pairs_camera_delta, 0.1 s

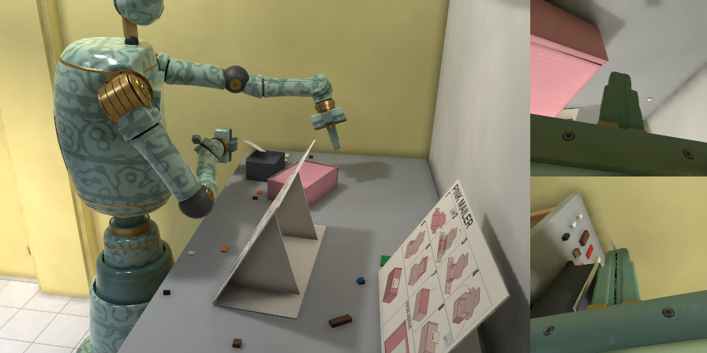R -110 -127 1724, 32 -23 92, 4 -97 -26, 0. L 243 -106 1659, 26 96 -8, 93 -28 -25, 0. Base. Camera 1495, -1 -92 -39

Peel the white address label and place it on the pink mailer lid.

R: position x=+2 y=-18 z=-9 rotation rx=+0.0 ry=+0.0 rz=-0.1 grip=+1 | L: position x=+0 y=+0 z=+0 grip=+1 | base forward=+0 left=+0 turn_left=+0.0
